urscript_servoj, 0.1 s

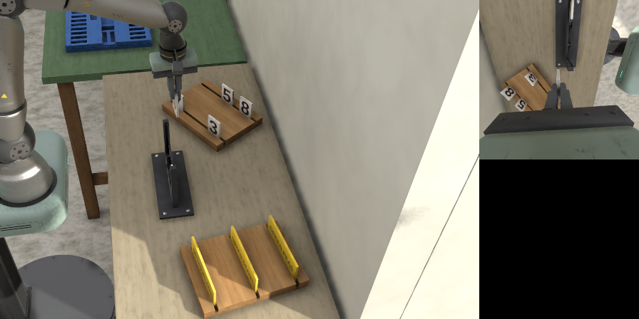R joints -28 6 -20 108 2 66 -89, 453 70 227, 0 0 -100, -99 -10 0, 5. Torso joints 456. Camera 348 -1098 1170, 17 68 -71, 98 -20 4
servoj([-0.4924, 0.1007, -0.3496, 1.8906, 0.0404, 1.1561, -1.5473])
rq_move(243)
set_torso([0.456])

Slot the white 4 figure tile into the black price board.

servoj([-0.4543, 0.0225, -0.3815, 1.9459, 0.0026, 1.1753, -1.5250])
rq_move(255)
